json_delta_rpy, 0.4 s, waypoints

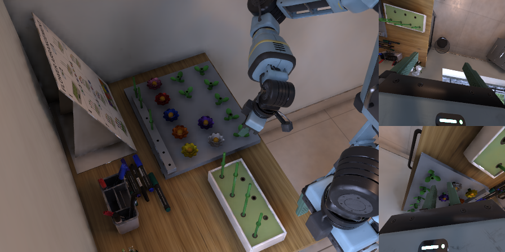R 354 -262 101, 24 -25 -94, 73 68 0, 26. L 501 208 466, 0 0 -100, 0 100 0, 110. Base. Camera 812 362 1178, -24 -53 -81, -91 41 -1

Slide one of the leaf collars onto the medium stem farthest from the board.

{"right": {"position": {"x": -15.9, "y": -23.0, "z": -32.5}, "rotation": {"roll": -0.1, "pitch": 0.1, "yaw": -8.8}}, "left": {"position": {"x": -0.1, "y": -0.1, "z": 0.1}}, "base": {"forward": -0.2, "left": -0.2, "turn_left": 0.0}}
